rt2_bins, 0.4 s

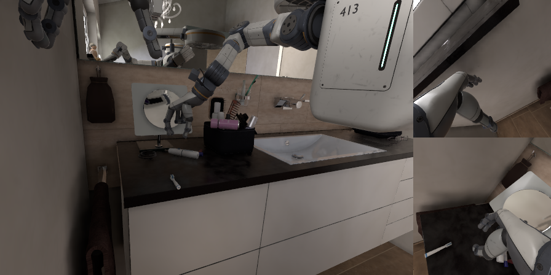R 334 -371 137, 11 9 -99, 64 -77 1, 40, tips 15 19 124, 24 74 126, 6 74 125, -10 40 67, -21 39 60. L 531 -24 334, 0 0 -100, -100 0 0, 96, tips 15 12 123, 21 -106 124, 4 -106 125, -13 -107 122, -28 -104 102. Camera 529 270 293, -41 -88 -25, -91 41 6

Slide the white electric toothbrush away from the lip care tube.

0 117 129 118 136 114 38 174 128 132 128 128 127 128 128 125 128 128 129 127 129 128 128 128 128 128 128 128 128 0 128 128 128 128 128 128 128 128 128 128 128 128 128 128 128
